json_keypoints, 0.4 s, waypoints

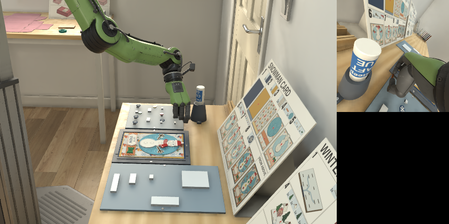R 280 -536 18, -2 -6 -100, -62 -78 6, 6, tips 18 32 106, 19 62 108, 6 44 68, -10 42 60. Base. Camera -697 -1199 645, 72 53 -45, 60 -80 2
{"arm": {"points": [282.8, -529.0, 138.1, 288.1, -525.8, 17.5, 271.6, -546.4, 19.2], "thumb": [18.0, 31.5, 106.3], "index": [18.5, 61.7, 108.0], "middle": [6.3, 44.3, 67.6], "ring": [-10.0, 41.7, 60.4]}, "base": [0.0, 0.0, 0.000]}

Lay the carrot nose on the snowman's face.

{"arm": {"points": [280.7, -530.0, 137.9, 285.4, -527.6, 17.4, 270.3, -546.5, 18.9], "thumb": [18.0, 32.5, 105.4], "index": [18.8, 59.7, 107.0], "middle": [6.3, 44.3, 66.9], "ring": [-10.0, 41.7, 60.5]}, "base": [-0.2, 0.0, -0.174]}
